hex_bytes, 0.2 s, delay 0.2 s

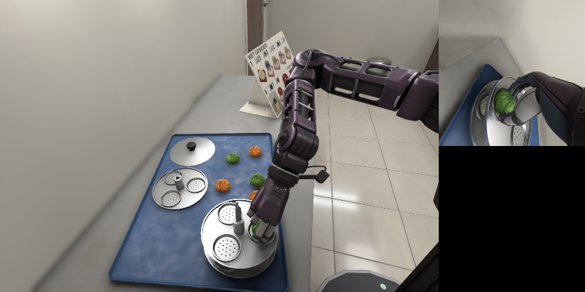R 53 469 303, -31 95 9, -39 -4 -92, 44, tips 12 11 104, 20 67 105, 5 68 106, -9 33 51, -18 33 47. Base. Camera 555, -6 61 79, 100 9 0

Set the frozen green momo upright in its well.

80A7FE8008008008008D18007D380080084080080083A7FA8018057E57FB80C7F4800800800
